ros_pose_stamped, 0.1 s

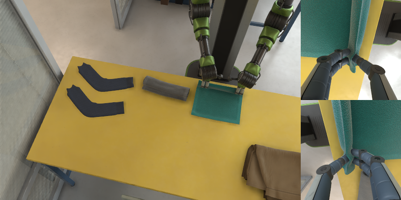R 386 -86 850, 0 -1 -100, 100 0 0, 0, tips 0 -8 146, 12 8 147, -12 8 147. L 388 111 850, 0 0 -100, -100 0 0, 0, tips 0 8 146, 12 -9 148, -12 -10 147. Base. Camera 1324 -147 2328, -45 -14 -88, -23 97 -3
right_pose: {position: {x: 0.3861, y: -0.0865, z: 0.8503}, orientation: {x: 0.708, y: 0.706, z: 0.000, w: 0.004}}
right_gripper: {position: 0.0000}
right_thumb: {thumb_x: 0.0000, thumb_y: -0.0083, thumb_z: 0.1462}
right_index: {index_x: 0.0115, index_y: 0.0082, index_z: 0.1473}
right_middle: {middle_x: -0.0115, middle_y: 0.0082, middle_z: 0.1470}
left_pose: {position: {x: 0.3876, y: 0.1111, z: 0.8503}, orientation: {x: -0.706, y: 0.708, z: 0.000, w: 0.002}}
left_gripper: {position: 0.0003}
left_thumb: {thumb_x: 0.0000, thumb_y: 0.0081, thumb_z: 0.1464}
left_index: {index_x: 0.0115, index_y: -0.0090, index_z: 0.1476}
left_middle: {middle_x: -0.0115, middle_y: -0.0096, middle_z: 0.1474}
base: {forward: 0.0000, left: 0.0000, turn_left: 0.000}

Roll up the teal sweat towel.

right_pose: {position: {x: 0.3984, y: -0.0873, z: 0.8448}, orientation: {x: 0.707, y: 0.706, z: -0.038, w: -0.032}}
right_thumb: {thumb_x: 0.0000, thumb_y: 0.0107, thumb_z: 0.1363}
right_index: {index_x: 0.0115, index_y: -0.0073, index_z: 0.1406}
right_middle: {middle_x: -0.0115, middle_y: -0.0062, middle_z: 0.1403}
left_pose: {position: {x: 0.3992, y: 0.1115, z: 0.8447}, orientation: {x: -0.705, y: 0.707, z: 0.036, w: -0.036}}
left_gripper: {position: 0.0000}
left_thumb: {thumb_x: 0.0000, thumb_y: -0.0108, thumb_z: 0.1365}
left_index: {index_x: 0.0115, index_y: 0.0067, index_z: 0.1408}
left_middle: {middle_x: -0.0115, middle_y: 0.0061, middle_z: 0.1405}
base: {forward: 0.0001, left: -0.0002, turn_left: 0.000}
